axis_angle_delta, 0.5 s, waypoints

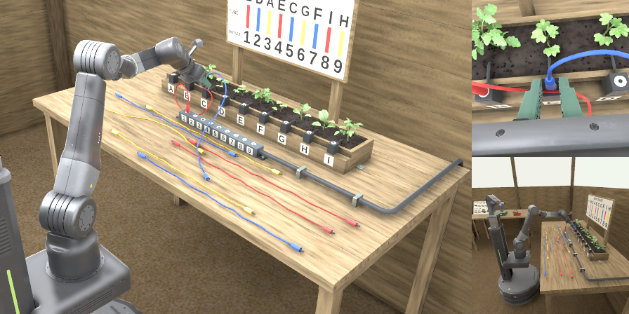R 757 197 107, 70 0 -71, 1 -100 0, 21. Base. Camera -504 -1163 866, 63 59 -50, 70 -71 4

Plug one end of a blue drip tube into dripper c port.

position: -0.7 0.0 0.7; rotation: -0.36 -0.92 -0.14 0.1; gripper: 2.4
base: 0.1 0.0 -0.1
